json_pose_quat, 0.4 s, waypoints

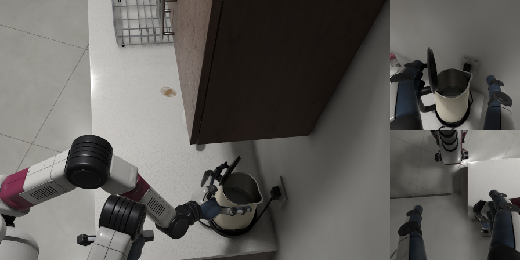R 387 30 1417, 0 0 -100, 0 100 0, 126, tips 0 -75 145, 23 74 147, 0 74 147, -23 74 147. L 708 259 1199, 85 45 -27, 46 -89 -5, 126, tips 0 74 145, 23 -72 147, 0 -72 147, -23 -71 147. Camera 402 -292 2463, 15 52 -84, 99 -14 9
{"right": {"position": [0.387, 0.030, 1.417], "rotation": [0.000, 0.001, -1.000, -0.001], "gripper": 0.126, "thumb": [0.000, -0.075, 0.145], "index": [0.023, 0.074, 0.147], "middle": [0.000, 0.074, 0.147], "ring": [-0.023, 0.074, 0.147]}, "left": {"position": [0.708, 0.259, 1.199], "rotation": [0.163, -0.779, -0.172, -0.581], "gripper": 0.126, "thumb": [0.000, 0.074, 0.145], "index": [0.023, -0.072, 0.147], "middle": [0.000, -0.072, 0.147], "ring": [-0.023, -0.071, 0.147]}}

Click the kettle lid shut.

{"right": {"position": [0.388, 0.029, 1.417]}, "left": {"position": [0.737, 0.226, 1.191], "rotation": [0.129, -0.788, -0.123, -0.590], "thumb": [0.000, 0.076, 0.144], "index": [0.023, -0.074, 0.147], "middle": [0.000, -0.074, 0.146], "ring": [-0.023, -0.074, 0.146]}}
